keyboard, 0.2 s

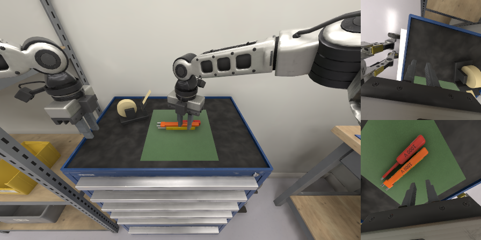R 17 331 367, -1 100 0, 90 1 -44, 25. L -266 282 285, 0 100 0, -1 0 100, 24. Base. Head 0 40. Camera 402, 0 64 77, 100 0 0

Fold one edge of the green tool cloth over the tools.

R> d14 s16 q20 L> d33 f10 s2
